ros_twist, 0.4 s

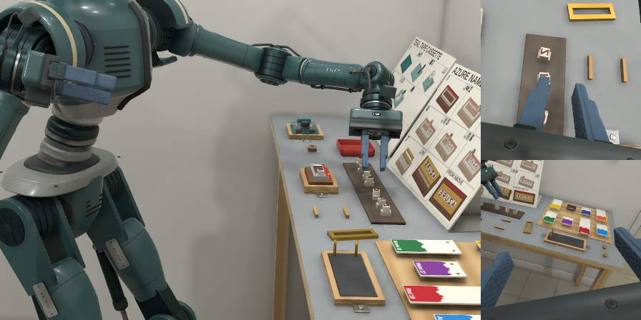R 290 -345 315, 82 52 -24, 57 -72 39, 110. L 598 191 92, 18 -62 -76, -96 -29 1, 26. Base. Camera 930 -1292 554, -38 88 -29, 91 40 3

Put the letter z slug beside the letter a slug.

right_twist: {linear: {x: 0.000, y: 0.000, z: 0.000}, angular: {x: 0.00, y: 0.00, z: 0.00}}
right_gripper: {position: 0.110}
left_twist: {linear: {x: 0.074, y: -0.054, z: -0.048}, angular: {x: -0.02, y: -0.01, z: -0.10}}
left_gripper: {position: 0.026}
cmd_vel: {linear: {x: 0.000, y: 0.000}, angular: {z: 0.000}}
